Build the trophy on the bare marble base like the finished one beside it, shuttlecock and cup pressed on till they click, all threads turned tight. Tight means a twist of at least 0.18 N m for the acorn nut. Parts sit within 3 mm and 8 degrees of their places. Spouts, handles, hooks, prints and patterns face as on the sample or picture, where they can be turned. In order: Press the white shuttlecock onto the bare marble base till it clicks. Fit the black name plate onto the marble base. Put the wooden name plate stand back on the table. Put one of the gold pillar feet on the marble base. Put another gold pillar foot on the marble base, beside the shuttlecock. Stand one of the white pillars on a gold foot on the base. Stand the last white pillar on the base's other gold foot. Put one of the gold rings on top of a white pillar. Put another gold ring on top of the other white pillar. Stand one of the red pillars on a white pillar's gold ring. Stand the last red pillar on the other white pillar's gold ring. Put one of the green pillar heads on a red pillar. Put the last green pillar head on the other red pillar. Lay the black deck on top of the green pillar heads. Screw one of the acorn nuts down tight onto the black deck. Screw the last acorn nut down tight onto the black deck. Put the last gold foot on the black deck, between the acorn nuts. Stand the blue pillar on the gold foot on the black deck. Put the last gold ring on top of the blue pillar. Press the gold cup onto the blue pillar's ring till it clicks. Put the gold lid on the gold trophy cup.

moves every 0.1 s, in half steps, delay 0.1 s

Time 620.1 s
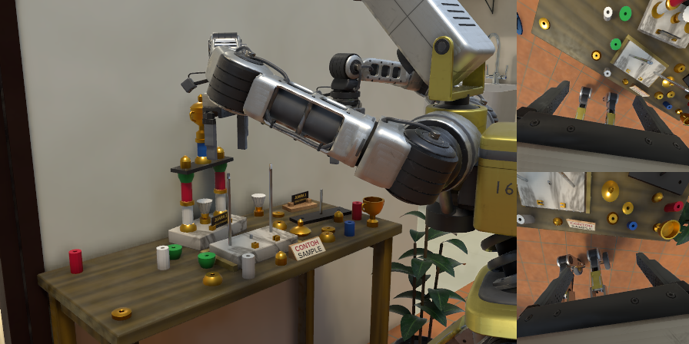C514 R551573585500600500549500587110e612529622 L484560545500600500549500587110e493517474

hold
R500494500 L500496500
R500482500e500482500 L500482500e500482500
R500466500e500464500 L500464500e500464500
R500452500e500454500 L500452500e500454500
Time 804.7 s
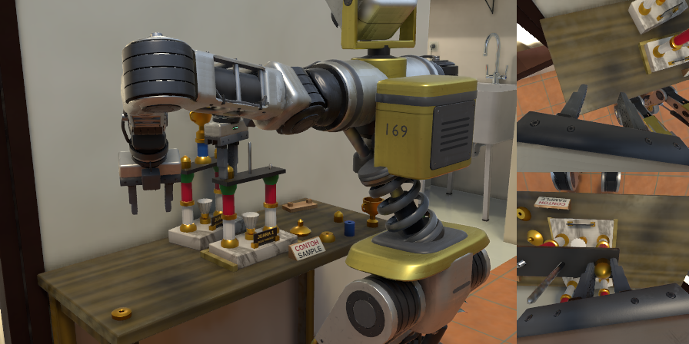C514 R482580573500600500437500423026e542530612 L447583518490591541597500523053e470511429

R500500500500612500500
R500500500500612500500
R500500500500612500500e501496502
R501500502500612500500
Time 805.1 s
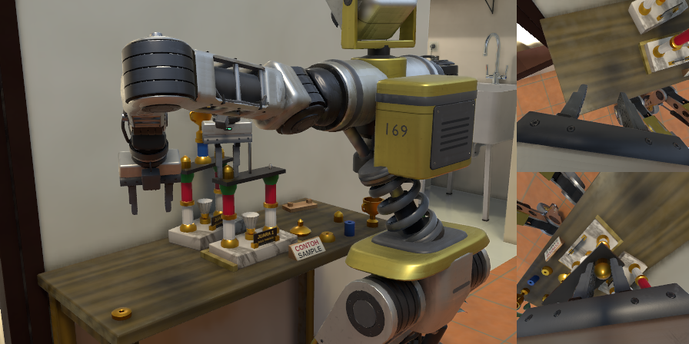C514 R482580573500600500400500494026e542531612 L447583518490591541597500523053e470511429

R501500502500612500500
R501500502500612500500
R501500502502612499500
R501500502502612499500
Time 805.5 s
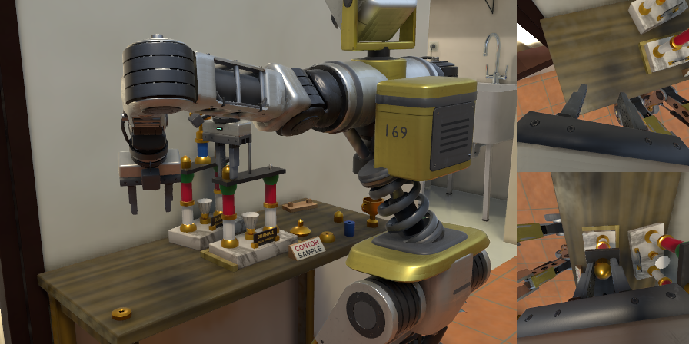C514 R482580573500600500427500569026e542531612 L447583518490591541597500523053e470511429

R501500502500612500500
R501500502500612500500e500502500
R501500502502612499500
R500500500500612500500
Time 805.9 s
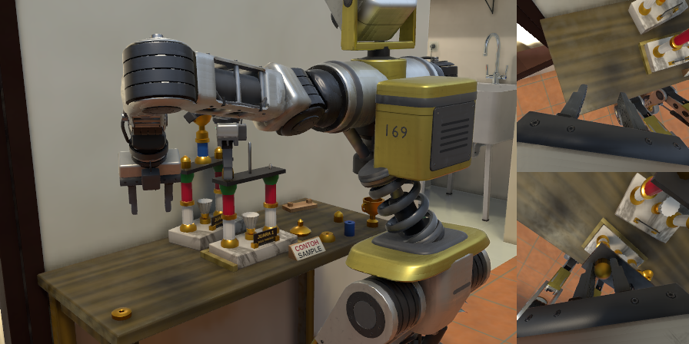C514 R482580573500600500491500600026e542533612 L447583518490591541597500523053e470511429

R500500500500612500500
R500500500500612500500e500500500
R500500500500612500500
R500500500500612500500
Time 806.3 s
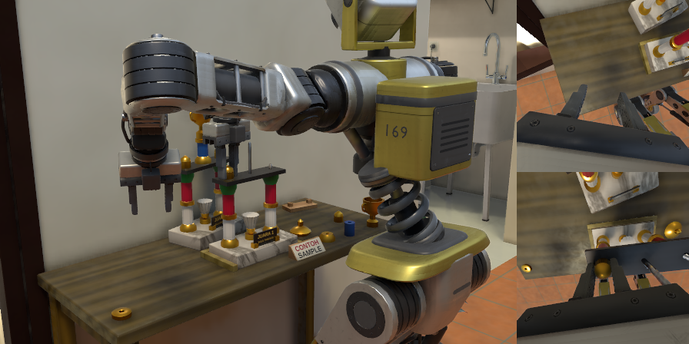C514 R482580573500600500574500567026e542534612 L447583518490591541597500523053e470511429

R500500500500612500500
R500500500500612500500
R500500500500610500500e499504498
R500500500500608500500
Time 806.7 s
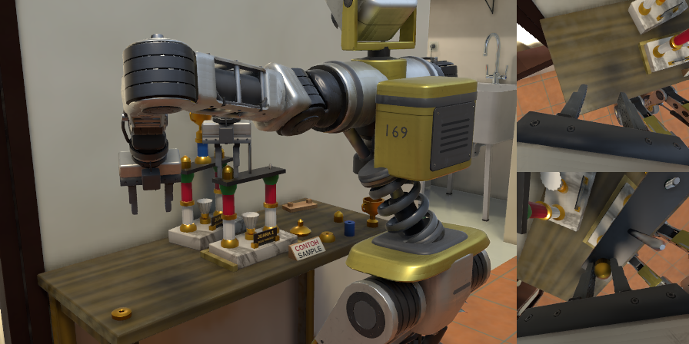C514 R482580573500600500600500501026e542536612 L447583518490591541597500523053e470511429

R500500500500600500513
R500500500500566500500
R500500500500528500500
R500500500500508500500
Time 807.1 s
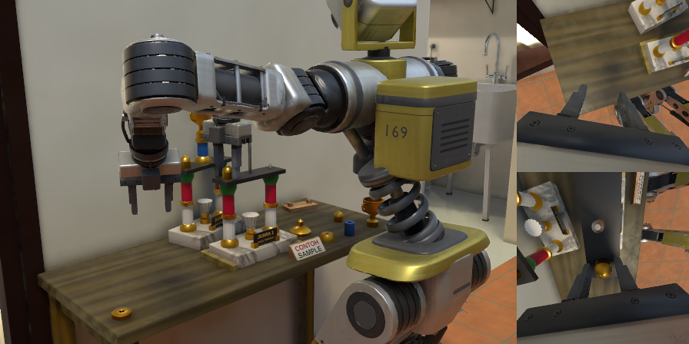C514 R482580574500600500578500437039e542537611 L447583518490591541597500523053e470511429

hold
hold
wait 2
R500500500500454500500
R500500500500408500500
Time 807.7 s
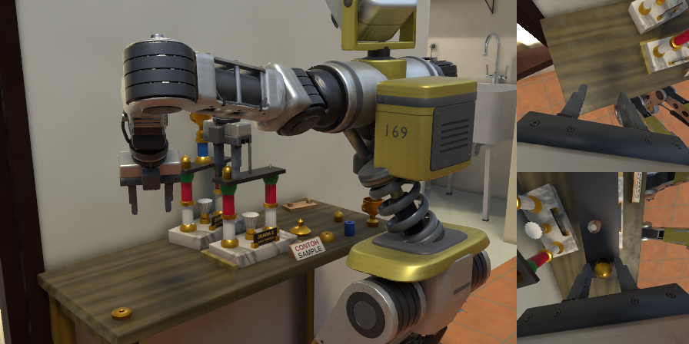C514 R482580574500600500577500436039e542537611 L447583518490591541597500523053e470511429

R500500500500390500500e499486503
R500500500500388500500
R500500500500388500500
R500500500499388498500
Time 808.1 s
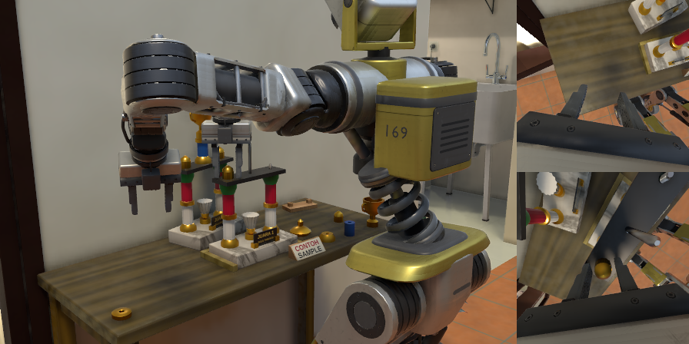C514 R482580573500600500600500504039e542535612 L447583518490591541597500523053e470511429

R500500500500388500500
R500500500500388500500e502488503
R500500500500388500500
R500500500500388500500
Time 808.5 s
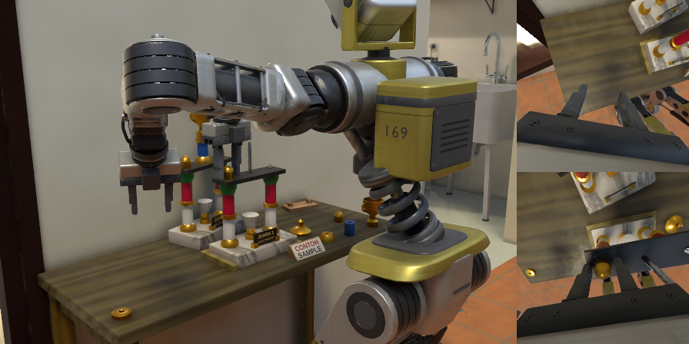C514 R482580573500600500565500576039e542534612 L447583518490591541597500523053e470511429

R500500500500388500500
R500500500500388500500
R500500500500388500500e501492502
R500500500500388500500
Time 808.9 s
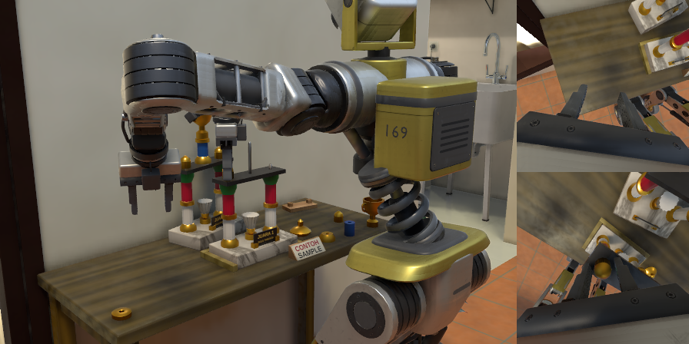C514 R482580573500600500488500599039e542533612 L447583518490591541597500523053e470511429

R500500500500388500500
R500500500500388500500
R500500500500388500500e501490502
R500500500500390500500
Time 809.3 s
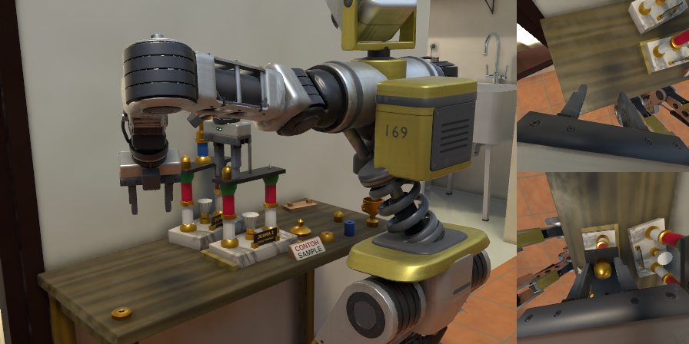C514 R482580573500600500425500566039e542532612 L447583518490591541597500523053e470511429

R500500500500392500500
R500500500500400500461
R500500500500434500500
R500500500500472500500
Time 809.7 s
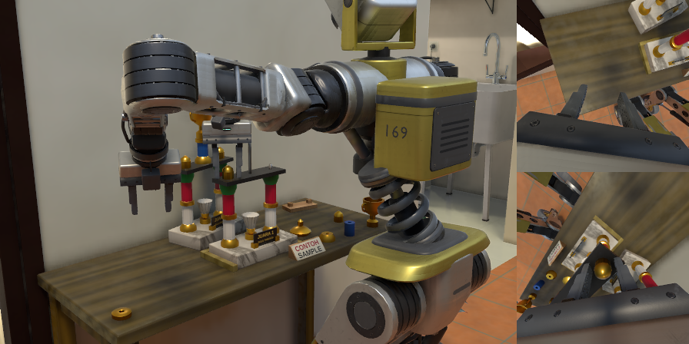C514 R482580573500600500401500484028e542531612 L447583518490591541597500523053e470511429

hold
R500500500500498500500
hold
hold
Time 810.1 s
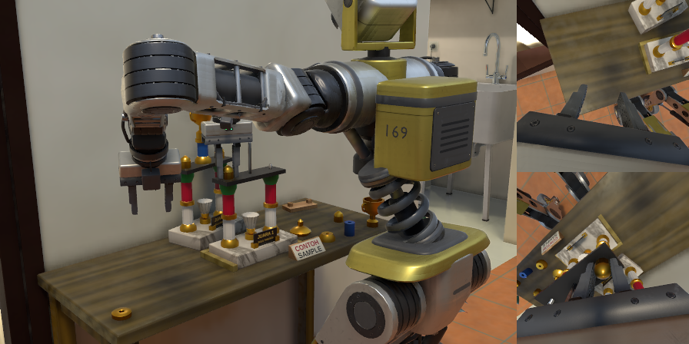C514 R482580573500600500404500472026e542531612 L447583518490591541597500523053e470511429

hold
hold
R500500500500546500500
R500500500500592500500e500500500
R500500500500610500500
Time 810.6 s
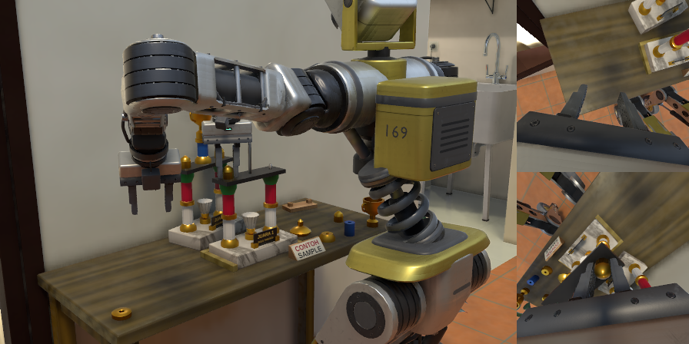C514 R482580573500600500400500493026e542531612 L447583518490591541597500523053e470511429

R500500500500610500500
R500500500500610500500e500502500
R500500500500610500500
R500500500502610499500
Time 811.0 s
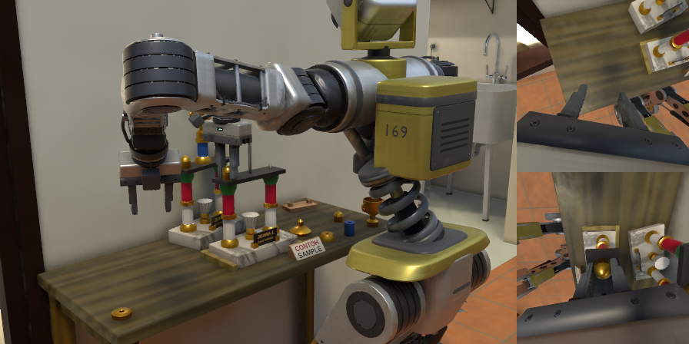C514 R482580573500600500426500568026e542531612 L447583518490591541597500523053e470511429

R500500500502612499500
R500500500500612500500e500502500
R500500500500608500500
R500500500500594500500
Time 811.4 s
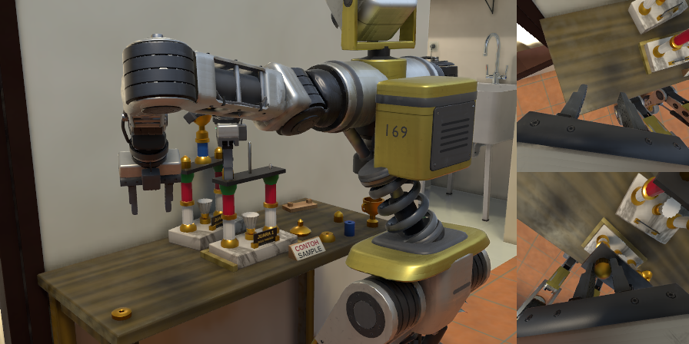C514 R482580573500600500499500600026e542533612 L447583518490591541597500523053e470511429

R500500500500580500500
R500500500500566500500
R500500500500558500500
R500500500500554500500
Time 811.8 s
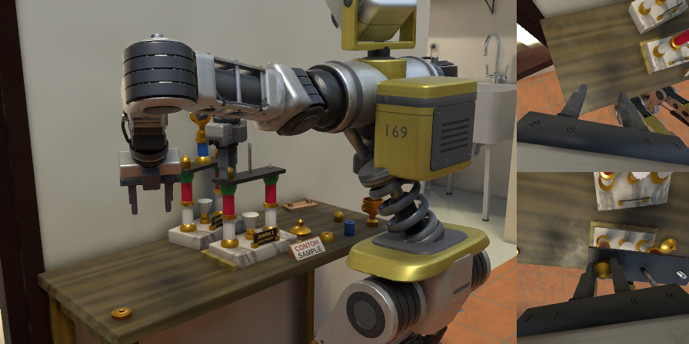C514 R482580573500600500547500588026e542534612 L447583518490591541597500523053e470511429

R500500500500554500500e501494502
R500500500500554500500
R500500500500554500500
R500500500500554500500
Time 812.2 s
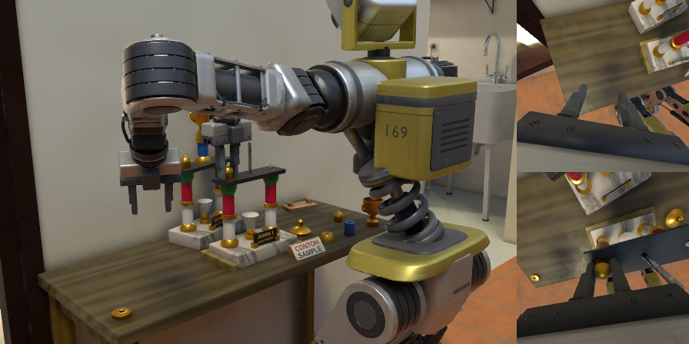C514 R482580573500600500580500560026e542533612 L447583518490591541597500523053e470511429

R500500500500554500500
R500500500500542500500
R500500500500490500500
hold
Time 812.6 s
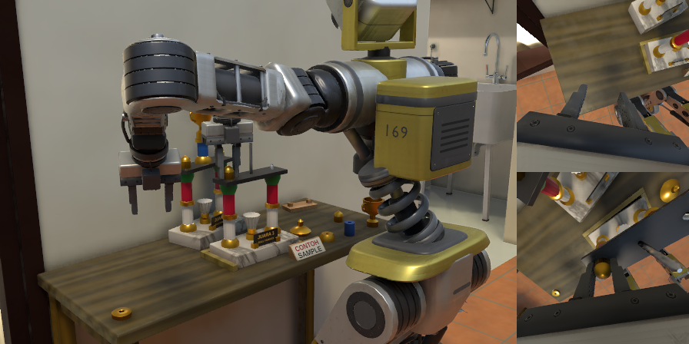C514 R482580573500600500594500534026e542535612 L447583518490591541597500523053e470511429

hold
hold
hold
hold
R498500501500504500500
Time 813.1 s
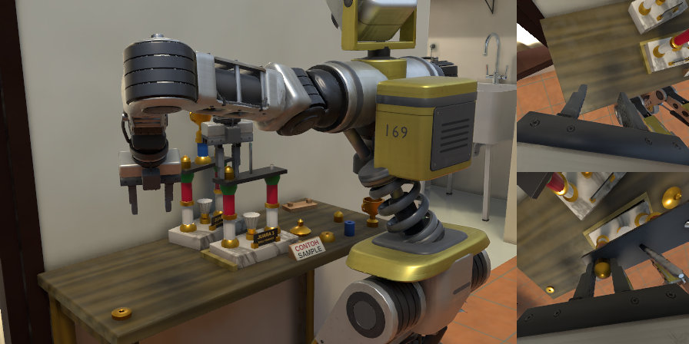C514 R482580573500600500591500542025e542535612 L447583518490591541597500523053e470511429

R498500501500514500500
R498500501500520500500
R497500499500520500500
hold
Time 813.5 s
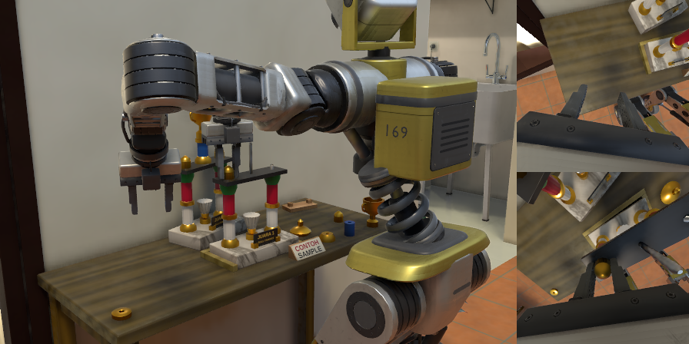C514 R482580573500600500594500535025e542535612 L447583518490591541597500523053e470511429

hold
hold
R500500500500500500500
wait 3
R500500500500500500514
hold
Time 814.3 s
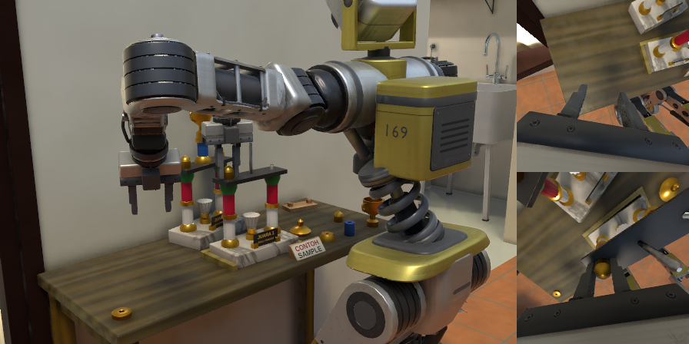C514 R482580573500600500595500532025e542535612 L447583518490591541597500523053e470511429

hold
hold
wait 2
R502482496500502500500
R509464492
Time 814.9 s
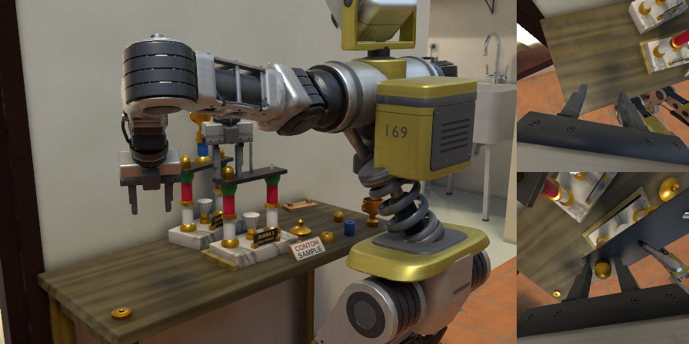C514 R482580573500600500595500532039e542535612 L447583518490591541597500523053e470511429

R524456493e511472514
R541458498500496500500e524462528
R566466509500490500500e542472542
R586478518500486500500e559474555
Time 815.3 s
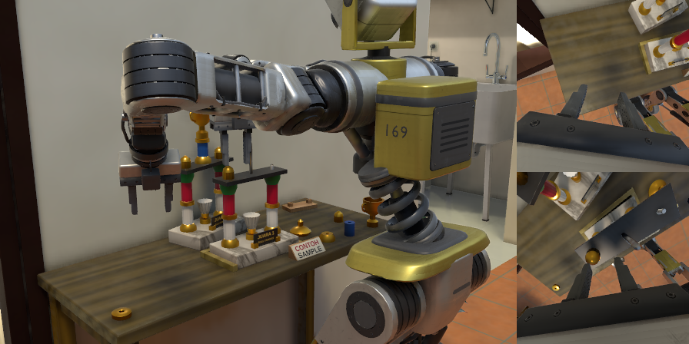C514 R487572572500600500595500532039e544529615 L447583518490591541597500523053e470511429

R596494531499486498500e575476558
R601510539498486497500e587494559
R599520548496486498500e595510552
R596528554497486499500
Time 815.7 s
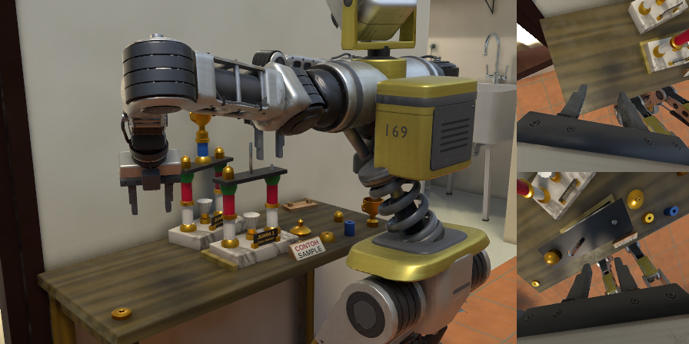C514 R509571579500600499590500543039e560525626 L447583518490591541597500523053e470511429

R588534561499486498500
R582540565499488498500
R573544570499488498500
R566548574501490497500
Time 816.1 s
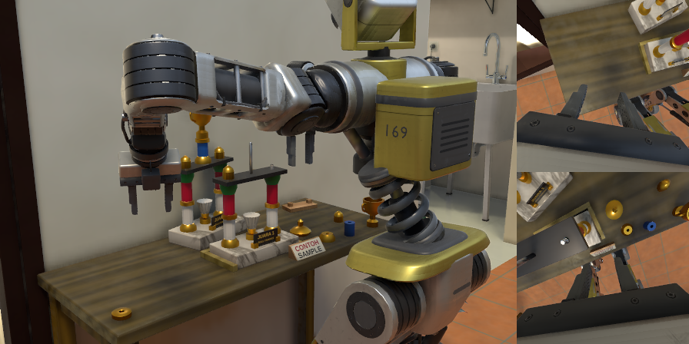C514 R528578592500600498586501551039e583530635 L447583518490591541597500523053e470511429

R561552578502490499500
R556554581500490500500
R550556582500490500500
R544558583502492499500
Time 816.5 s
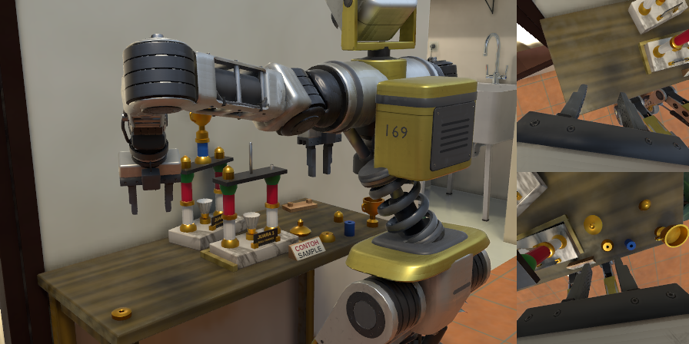C514 R540589609501600498582501558039e606535635 L447583518490591541597500523053e470511429

R539560584503492501500
R537562585503492501500e548500487
R536566583501492502500
R533566581501492502500
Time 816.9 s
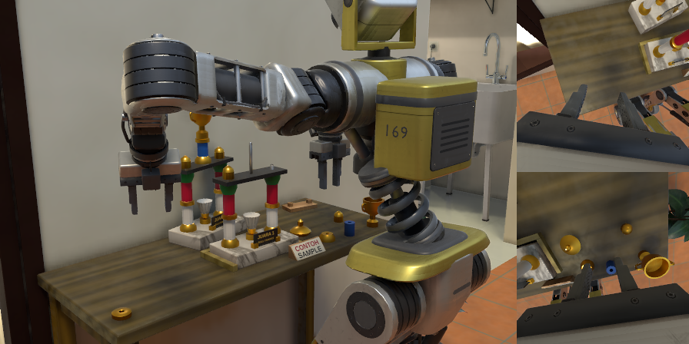C514 R549603627501600499578500563039e619536632 L447583518490591541597500523053e470511429

R527570572503492501500
R523568561503494501500
R515556540
R506540522
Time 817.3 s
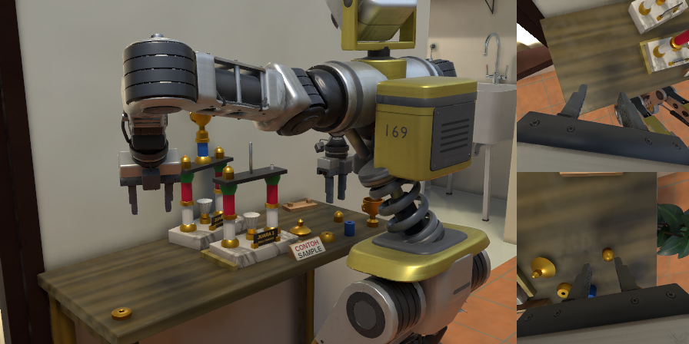C514 R555616640500600500575500566039e623539630 L447583518490591541597500523053e470511429

R501522506
hold
R500500500
R500500500500498500500
hold
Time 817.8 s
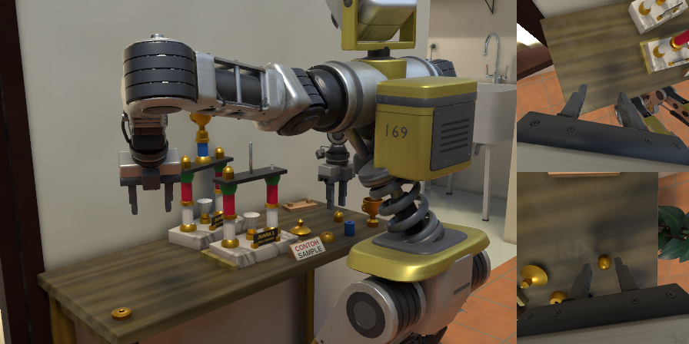C514 R556621643500600500575500566039e622541630 L447583518490591541597500523053e470511429

R500500500500500500500
hold
R506506494500504500500
R512512488500506500500
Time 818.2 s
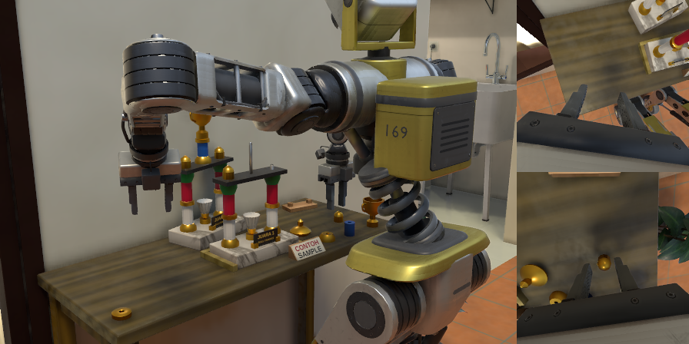C514 R556622643500600500575500567039e622541630 L447583518490591541597500523053e470511429

R510520489
R504526495
R500530500
R500528500
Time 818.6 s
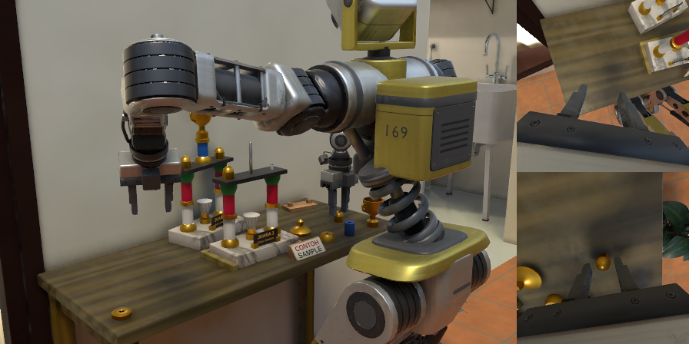C514 R557626641500600500576500565039e623542630 L447583518490591541597500523053e470511429

R500520500
R499514498
R500508500
hold
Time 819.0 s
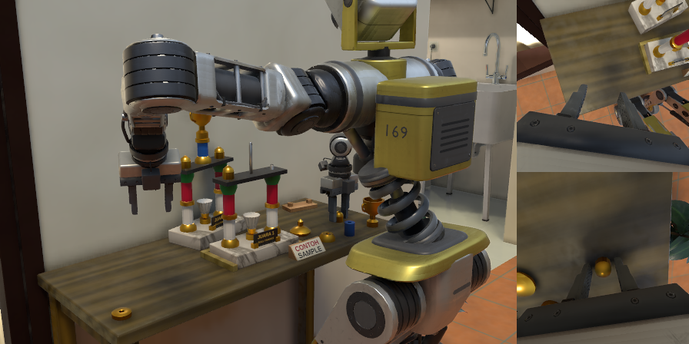C514 R557630641500600500576500565039e621544630 L447583518490591541597500523053e470511429

hold
R498500501500500500461
hold
hold
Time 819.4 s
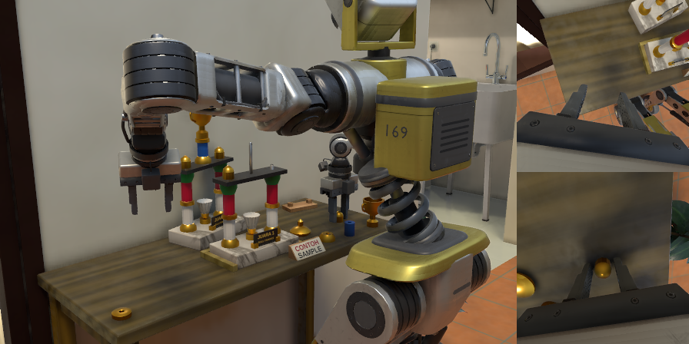C514 R557631641500600500576500565026e621544630 L447583518490591541597500523053e470511429

hold
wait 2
R499480498
R494460494
R484438486
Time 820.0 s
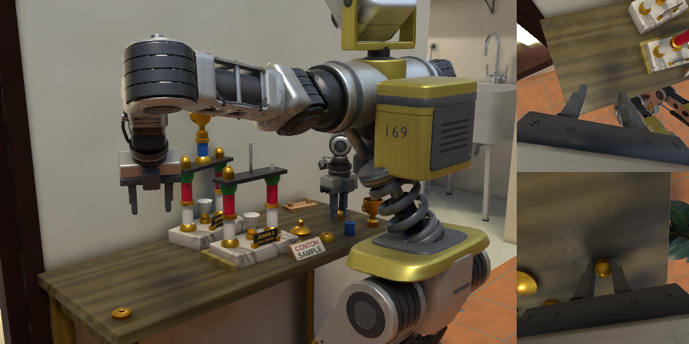C514 R557628641500600500576500565025e622544630 L447583518490591541597500523053e470511429

R473424474e495474508
R462416465
R454416455
R448418449
